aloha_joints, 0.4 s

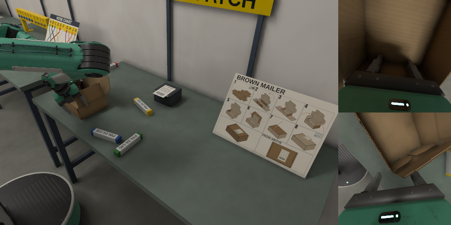R joints 81 39 -124 128 38 -69 34, 419 -158 82, 31 0 -95, 90 -31 30, 80. L joints 63 26 -98 96 63 -74 -14, 502 65 15, 0 -1 -100, -100 0 0, 70. Torso joints 726. Base. Camera 34 -1159 758, 58 56 -59, 68 -73 -1
[1.095, 0.448, -1.708, 1.672, 1.093, -1.284, -0.250, 0.64, 1.417, 0.679, -2.160, 2.238, 0.671, -1.204, 0.595, 0.73, 0.726, 0.000, 0.000, 0.000]

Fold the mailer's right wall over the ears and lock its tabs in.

[1.080, 0.444, -1.715, 1.651, 1.084, -1.264, -0.257, 0.64, 1.387, 0.611, -2.180, 2.235, 0.509, -1.374, 0.674, 0.63, 0.724, 0.000, 0.000, 0.000]
